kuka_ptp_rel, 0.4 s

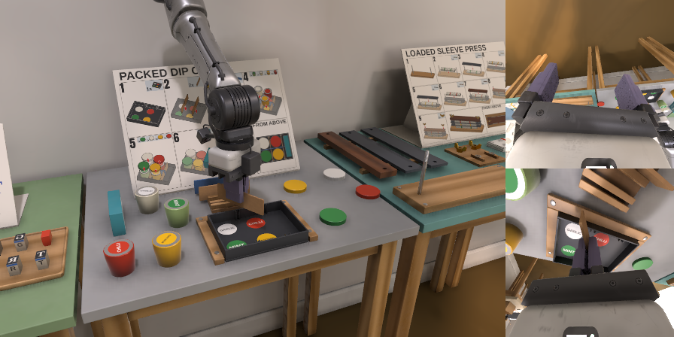R joints -34 29 -23 98 11 -56 -22, 103 -290 870, 0 0 -100, -78 62 0, 3. L joints 17 22 -36 97 28 -97 36, 440 179 1056, 0 0 -100, 0 -100 0, 94. Torso joints 687. Base. Camera 760 -262 1231, -91 1 -42, 1 100 -1

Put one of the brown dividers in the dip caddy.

R: PTP_REL {A1 1.46, A2 -8.93, A3 7.95, A4 -0.98, A5 -1.57, A6 -4.48, A7 14.92}
R: GRIP(0.3)
L: PTP_REL {A1 0.03, A2 -0.03, A3 -0.01, A4 -0.08, A5 -0.01, A6 0.05, A7 -0.02}
